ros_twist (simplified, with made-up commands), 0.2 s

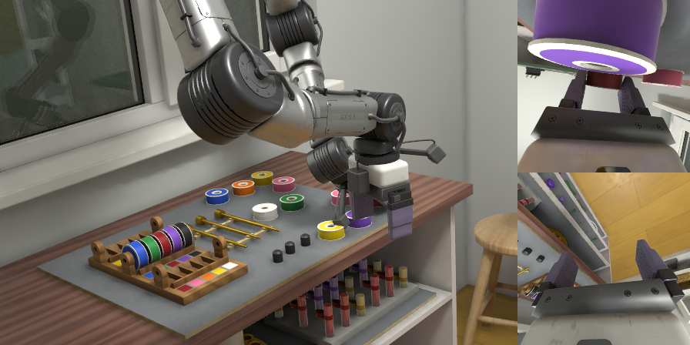R 329 -118 147, 0 0 -100, 64 -77 1, 94. L 277 269 47, 39 65 -65, -86 52 0, 53. Camera 453 -1286 628, -25 92 -31, 97 23 -10

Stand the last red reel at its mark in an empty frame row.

right_twist: {linear: {x: 0.000, y: 0.000, z: 0.000}, angular: {x: 0.00, y: 0.00, z: 0.00}}
right_gripper: {position: 0.094}
left_twist: {linear: {x: -0.057, y: -0.061, z: 0.134}, angular: {x: -0.24, y: 0.14, z: 0.00}}
left_gripper: {position: 0.047}
